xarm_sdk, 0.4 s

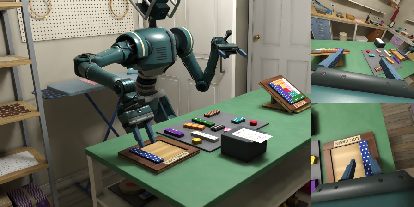R 479 -611 64, 49 -7 -87, -14 -99 0, 40. L 429 178 260, 78 -56 -28, -58 -82 5, 110. Base. Camera 1146 -1352 481, -62 74 -27, 78 63 -5
right.set_servo_cartesian([479.3, -610.8, 64.0, 179.9, -29.8, -8.2])
right.set_gripper_position(313)
left.set_servo_cartesian([429.1, 177.8, 260.0, 170.7, -73.5, -26.3])
left.set_gripper_position(850)
base.move(0.0, 0.0, 0.0)

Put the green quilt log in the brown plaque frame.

right.set_servo_cartesian([491.8, -512.5, 91.3, 180.0, -29.0, -9.7])
left.set_servo_cartesian([429.2, 178.0, 260.0, 170.6, -73.5, -26.3])
base.move(-0.1, -0.1, 0.0)
